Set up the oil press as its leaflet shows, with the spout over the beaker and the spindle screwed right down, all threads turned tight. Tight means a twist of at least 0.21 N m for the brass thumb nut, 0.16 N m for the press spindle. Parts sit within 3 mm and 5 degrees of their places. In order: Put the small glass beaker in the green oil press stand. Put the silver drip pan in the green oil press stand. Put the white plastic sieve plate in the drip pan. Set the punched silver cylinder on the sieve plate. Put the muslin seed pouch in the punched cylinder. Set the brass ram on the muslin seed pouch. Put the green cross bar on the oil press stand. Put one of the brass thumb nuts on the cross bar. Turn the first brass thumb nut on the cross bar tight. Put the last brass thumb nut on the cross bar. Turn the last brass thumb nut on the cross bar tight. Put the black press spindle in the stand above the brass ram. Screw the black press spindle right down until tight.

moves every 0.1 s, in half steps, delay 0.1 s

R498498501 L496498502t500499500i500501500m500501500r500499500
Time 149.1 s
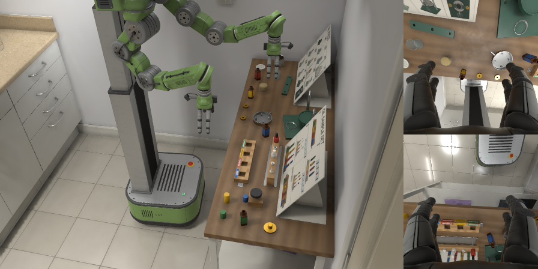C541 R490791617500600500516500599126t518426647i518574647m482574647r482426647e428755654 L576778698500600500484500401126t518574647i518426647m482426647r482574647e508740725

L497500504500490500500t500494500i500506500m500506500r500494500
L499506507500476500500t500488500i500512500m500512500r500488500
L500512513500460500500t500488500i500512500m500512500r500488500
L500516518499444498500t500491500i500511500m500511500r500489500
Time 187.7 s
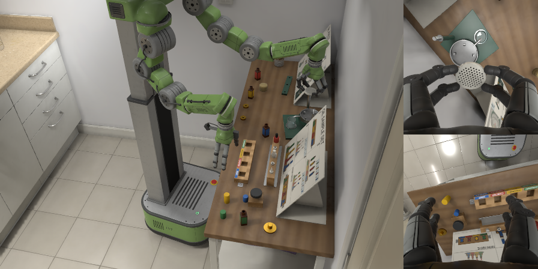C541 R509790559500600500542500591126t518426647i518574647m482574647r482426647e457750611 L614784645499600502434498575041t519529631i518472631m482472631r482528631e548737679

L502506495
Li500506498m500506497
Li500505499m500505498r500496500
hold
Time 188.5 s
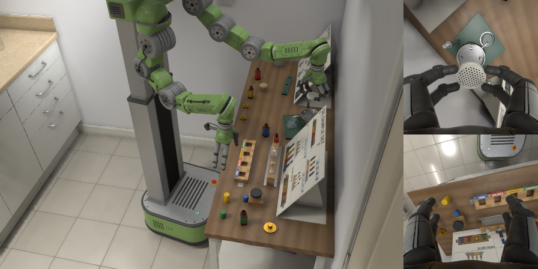C541 R509790559500600500542500591126t518426647i518574647m482574647r482426647e457750611 L615785642500600500435500576041t519529630i518472631m482473631r482528631e548738679

L497522504
L498548505500502500500
L498578505
L499594503t500496499m500506498
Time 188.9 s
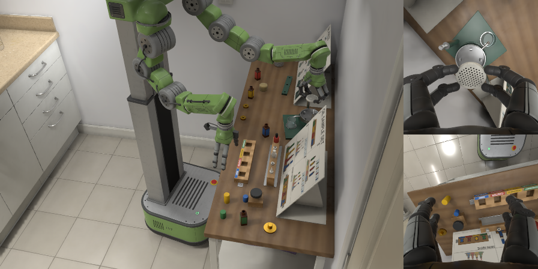C541 R509790559500600500542500591126t518426647i518574647m482574647r482426647e457750611 L615793643500600500436500577041t519529630i518472631m482473631r482528631e547740679

L498586501i500506498m500507497r500495498
L498564501t500495498i500507498r500494498
L499534503
L497512504
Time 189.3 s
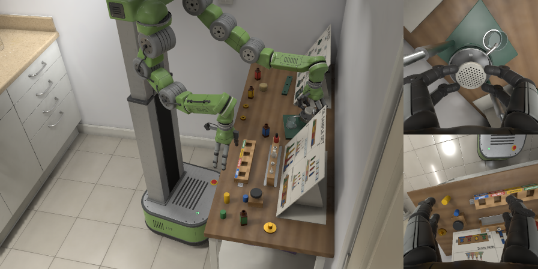C541 R509790559500600500542500591126t518426647i518574647m482574647r482426647e457750611 L615810643500600501436499577041t519529631i518472631m482473631r482528631e547741679

hold
Lt499497499i500505499m500505498r500496499
hold
hold
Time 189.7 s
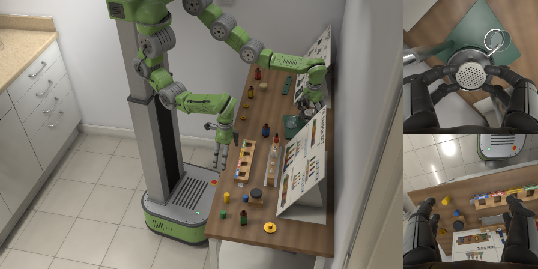C541 R509790559500600500542500591126t518426647i518574647m482574647r482426647e457750611 L615810643500600500436500577041t518529631i518472631m482473631r482528631e547741679

hold
hold
L497498504
L496498504
hold
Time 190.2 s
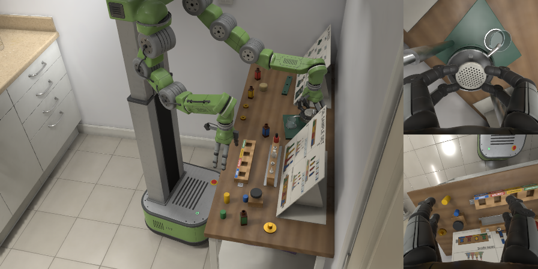C541 R509790559500600500542500591126t518426647i518574647m482574647r482426647e457750611 L615810643500600500436500577042t518530631i518472631m482473631r482528631e547742680

hold
hold
L498500501
L498504501
L498506501
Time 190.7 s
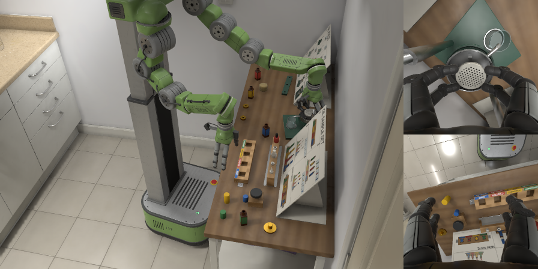C541 R509790559500600500542500591126t518426647i518574647m482574647r482426647e457750611 L615811643500600500436500577042t518530631i518472631m482473631r482528631e547742680

L499508503
L499508503
L498508501
L498506501
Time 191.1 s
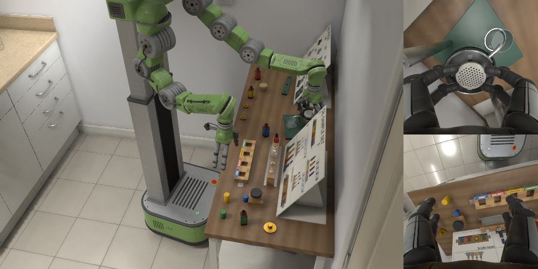C541 R509790559500600500542500591126t518426647i518574647m482574647r482426647e457750611 L615813643500600500436500577042t518530631i518472631m482473631r482528631e547741679

hold
hold
hold
Li500504498m500504498r500497499
L497498504500498500500t500499500i500501500m500501500r500499500
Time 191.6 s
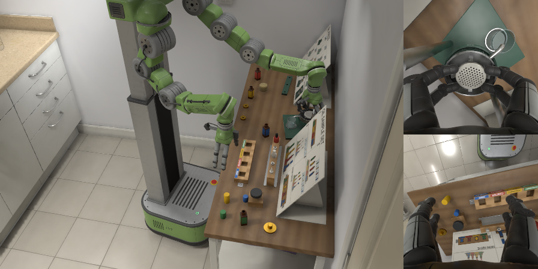C541 R509790559500600500542500591126t518426647i518574647m482574647r482426647e457750611 L615814643500600500436500577042t518530631i518472631m482472631r482528631e547741679

Lt500501500i500499500m500499500r500501500
Lt500502500r500502500
Lt500503500i500498500m500498500r500503500
L498496501t500503500i500497500m500497500r500503500
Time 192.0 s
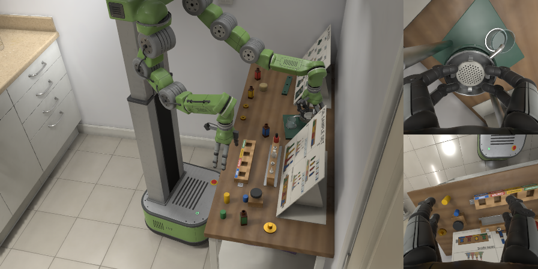C541 R509790559500600500542500591126t518426647i518574647m482574647r482426647e457750611 L615814643500600500435500576044t518531631i518471631m482472631r482529631e547741679

L498482501t500503501i500497500m500497500r500503500
L496466502t500501500i500497500m500497500
L496458502
L496462502
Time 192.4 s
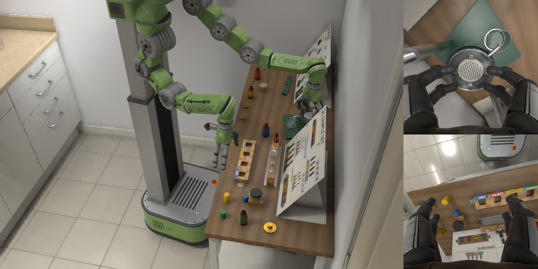C541 R509790559500600500542500591126t518426647i518574647m482574647r482426647e457750611 L615807643500600500435500576049t518533631i518468631m482468631r482532631e546742680

L498474501t500499500
L496490502i500500499r500500499
hold
hold
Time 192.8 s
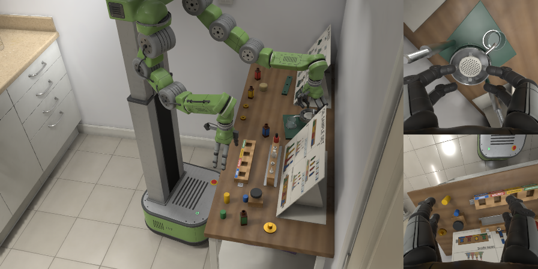C541 R509790559500600500542500591126t518426647i518574647m482574647r482426647e457750611 L615805643500600500435500576049t518532631i518468631m482468631r482532631e547741680

hold
Lt500504505i500495505m500495505r500505505
Lt500516513i500482514m500482514r500518514
Lt500532516i500468516m500468516r500532516
Lt501534510i500465510m500465510r500535510
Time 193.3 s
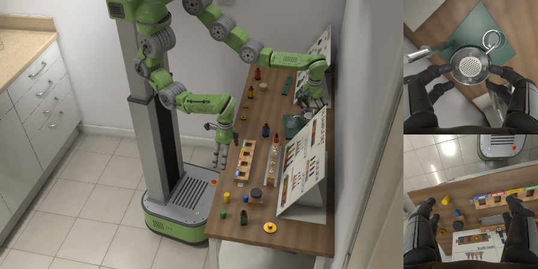C541 R509790559500600500542500591126t518426647i518574647m482574647r482426647e457750611 L615805643500600500435500576096t518555647i518444646m482444646r482556646e547741680

Lt501525503r500524503
Lt500513499i500489500m500488500r500512500
Lt500505499
Lm500499500
L499494503t500495500i500504500m500503500r500496500
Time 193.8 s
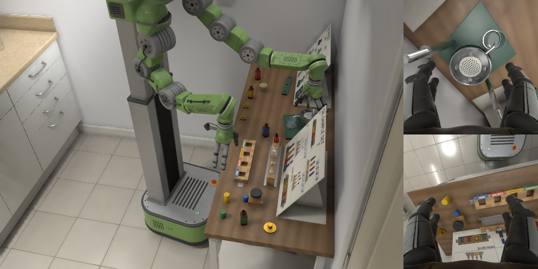C541 R509790559500600500542500591126t518426647i518574647m482574647r482426647e457750611 L615805643500600500435500576126t518574647i518426647m482426647r482574647e547741680

L499474503t500489500i500509500m500509500r500491500
L498448501t500488500i500512500m500511500r500488500
L496418504t500490500i500511500m500511500r500489500
L496398513t500493500i500511500m500510500r500489500
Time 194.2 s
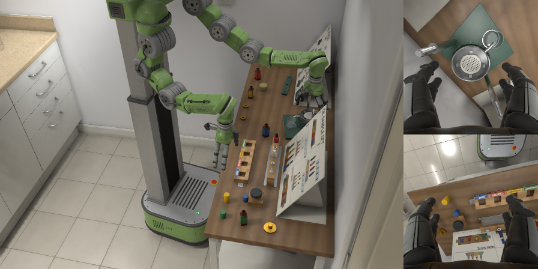C541 R509790559500600500542500591126t518426647i518574647m482574647r482426647e457750611 L615797643500600500435500576110t518562647i518437647m482436647r482564647e547741680

L494400546501492502500t500495500i500511500m500510500r500489500
L491414580501484502500t500496500i500511500m500511500r500489500
L491436607501480502500t500495500i500511500m500511500r500489500
L489450622501478502500t500493500i500511500m500511500r500489500
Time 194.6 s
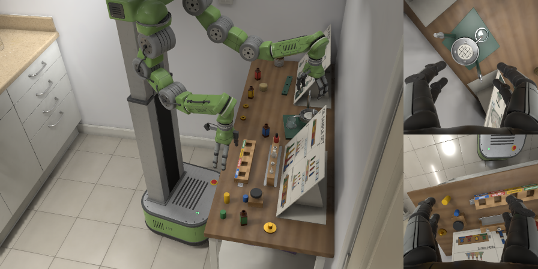C541 R509790559500600500542500591126t518426647i518574647m482574647r482426647e457750611 L614778654501600500430501571090t518556647i518449647m482448647r482551647e546740687

L488460629501476502500t500492500i500510500m500511500r500490500
L488470629502474504500t500492500i500505500m500504500r500495500
L488496629502476504500t500492500i500504500m500504500r500496500
L487524627503476501500t500492500m500503500
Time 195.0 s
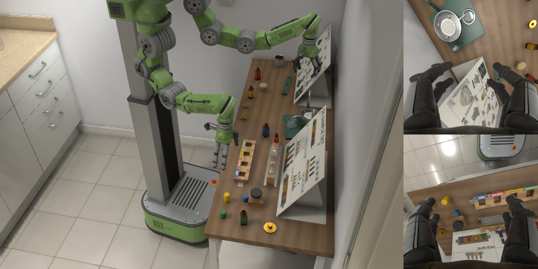C541 R509790559500600500542500591126t518426647i518574647m482574647r482426647e457750611 L611771685501600499417501556070t518545647i518459647m482458647r482541647e541737700

L486540625503476501500t500501500i500507499m500507499r500493499
L488544624501476502500t500499500i500501500m500502500r500499500
L489544626501476502500t500499500i500501500m500501500r500499500
L488544624503476501500t500493499i500505499m500505499r500495499
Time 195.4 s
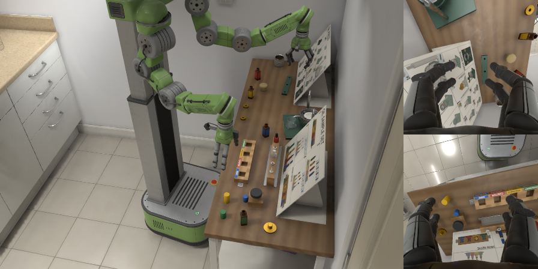C541 R509790559500600500542500591126t518426647i518574647m482574647r482426647e457750611 L609779708500600499409500542064t518543647i518463646m482462647r482537646e537745712

L487544623503476501500t500498500i500498500m500499500r500501500
L486544621502476499500t500498500r500502500
L488542620502476499500
L489544622502476499500
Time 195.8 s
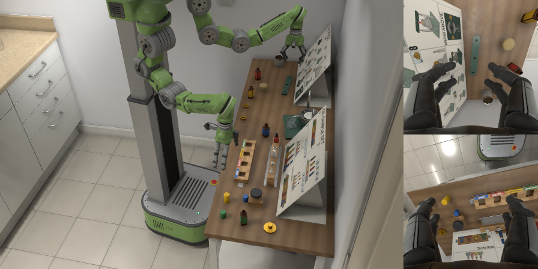C541 R509790559500600500542500591126t518426647i518574647m482574647r482426647e457750611 L607790738500600500403500523061t518539647i518462647m482462647r482538646e535751722

L489544622502478499500
L487542623502478499500
L486542621502476499500
L488542620501476497500
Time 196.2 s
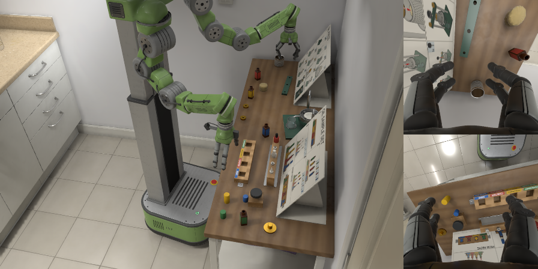C541 R509790560500600500542500591126t518426647i518574647m482574647r482426647e457750611 L604800764499600500400499506062t518539647i518461647m482461647r482539646e536752733

L489540617501478497500
L489536608502480499500
L490528588502482499500
L493518562504486498500
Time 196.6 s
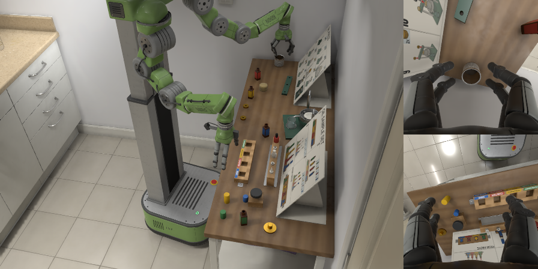C541 R509790560500600500542500591126t518426647i518574647m482574647r482426647e457750611 L602808785499600499400499492062t518539647i518461647m482461647r482539646e538747745

L496508533
L498502510
hold
L498498496
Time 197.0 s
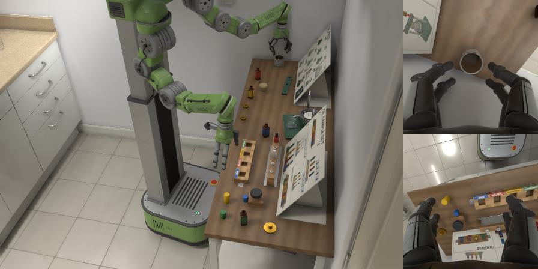C541 R509790559500600500542500591126t518426647i518574647m482574647r482426647e457750611 L602810792500600500401500487062t518539647i518461647m482461647r482539646e539746747

hold
hold
hold
hold
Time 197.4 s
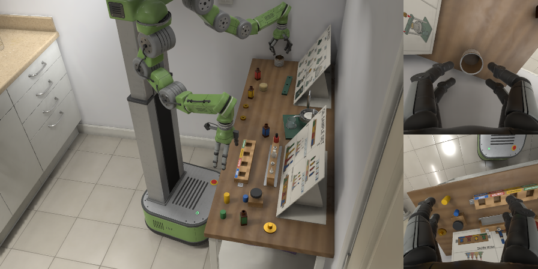C541 R510790560500600500542500591126t518426647i518574647m482574647r482426647e457750611 L602810792500600501401500487062t518539647i518461647m482461647r482539646e539746747

hold
L497496495
hold
hold
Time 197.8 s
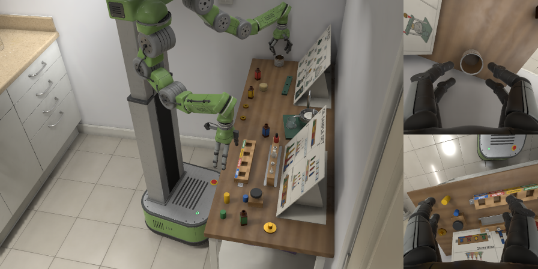C541 R509790560500600500542500591126t518426647i518574647m482574647r482426647e457750611 L602810791500600501401500487062t518539647i518461647m482461647r482539646e538747747

hold
L496520493
L496542488
L496552491499500498500
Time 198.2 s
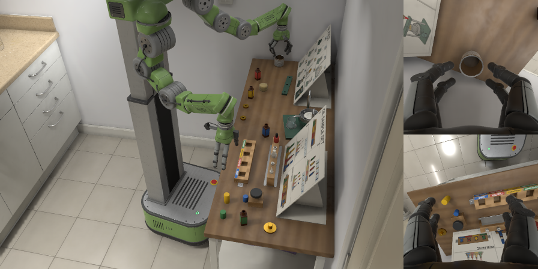C541 R509790560500600500542500591126t518426647i518574647m482574647r482426647e457750611 L602816790499600500401500487062t518539647i518461647m482461647r482539646e538747746

L498546496
L497528499
L497508499
L497500499
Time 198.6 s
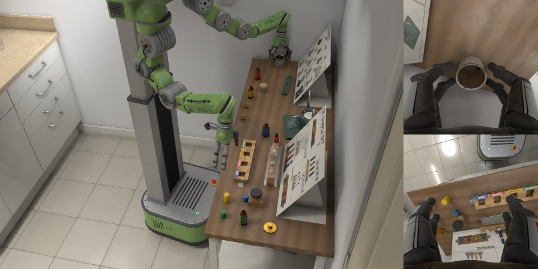C541 R510790560500600500542500591126t518426647i518574647m482574647r482426647e457750611 L602821790500600500401500487062t518539647i518461647m482461647r482539646e538748746

hold
L497498499500500500500
hold
hold
Lt500495500i500505500m500505500r500495500
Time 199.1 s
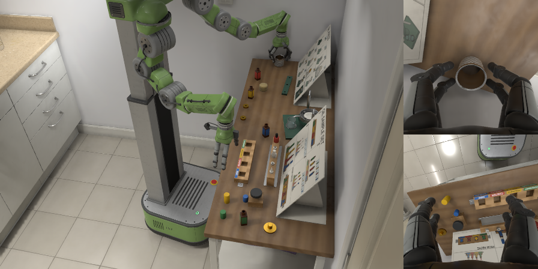C541 R510790560500600500542500591126t518426647i518574647m482574647r482426647e457750611 L602822790500600500401500487062t518539647i518461647m482461647r482539646e539748747

hold
L496496497t500495500i500505500m500505500r500495500
Lt500495500i500505500m500505500r500495500
Lt500495500i500505500m500505500r500495500
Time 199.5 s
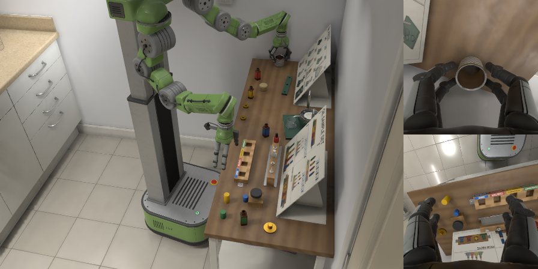C541 R509790560500600500542500591126t518426647i518574647m482574647r482426647e457750611 L602821790500600500401500487051t518533647i518466647m482466647r482534647e538748746

Lt500495500i500505500m500505500r500495500
Lt500494500i500505500m500506500r500495500
Lt500494500i500505500m500506500r500495500
Lt500500499i500505500m500501500r500501500
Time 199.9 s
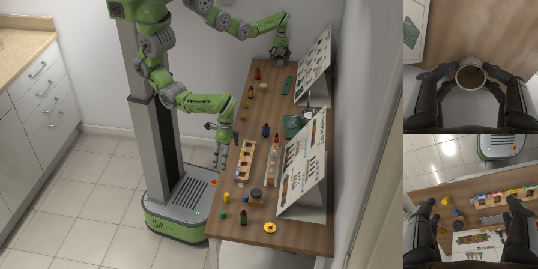C541 R509790560500600500542500591126t518426647i518574647m482574647r482426647e457750611 L602821789500600500401500487041t518528647i518471647m482470647r482530647e538748746

Lt500497499i500504499m500505499r500496499
Lt500492497i500510497m500512496r500489497
Lt500487497i500515496m500518495r500482496
Lt500487497i500516496m500518495r500481495
Lt500488497i500515496m500518495
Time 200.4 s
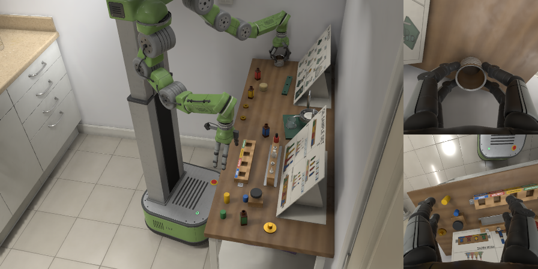C541 R510790560500600500542500591126t518426647i518574647m482574647r482426647e457750611 L602822789500600500401500487036t519526646i518474646m482471647r482529646e538748746

L497494499
L497474499
L497452490
L500442460500508500500
L504440422500516500500
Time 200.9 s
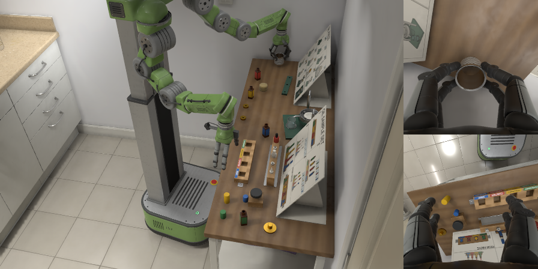C541 R510790560500600500542500591126t518426647i518574647m482574647r482426647e457750611 L602814786500600500401500489036t519525646i518474646m482471647r482529646e537750744

L507446394500520500500
L507452380501522502500
L507458376499524503500
L508458377498526501500
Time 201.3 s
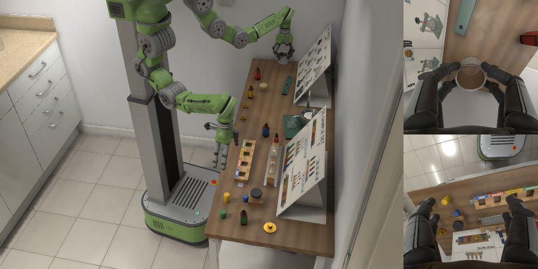C541 R509790559500600500542500591126t518426647i518574647m482574647r482426647e457750611 L604805766501600501400501503036t519525646i518474646m482471647r482529646e534755732

L508458377498524501500
L507458376498524501500
L507458376499524503500
L507458376499524503500
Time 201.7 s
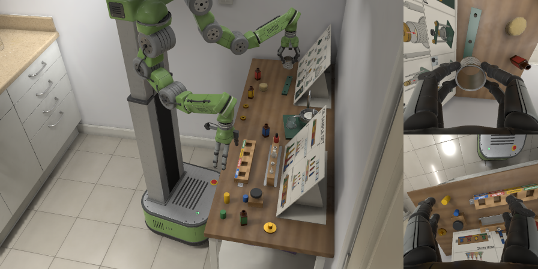C541 R510790560500600500542500591126t518426647i518574647m482574647r482426647e457750611 L606796740501600501402501521036t519525646i518474646m482471647r482529646e533755721

L510458377498524501500
L510458377498524501500
L507458376498524501500
L506456378498524501500
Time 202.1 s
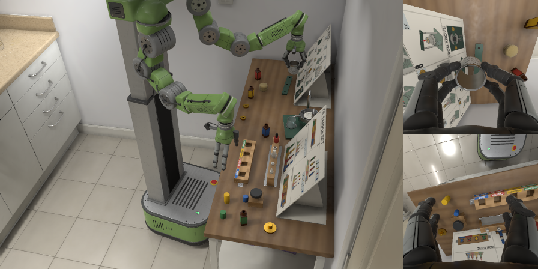C541 R510790559500600500542500591126t518426647i518574647m482574647r482426647e457750611 L609787710500600501408500540036t519525646i518474646m482471647r482529646e536750711

L506456378498524501500
L506458378500524500500
L506458378499524498500
L507460380497524499500
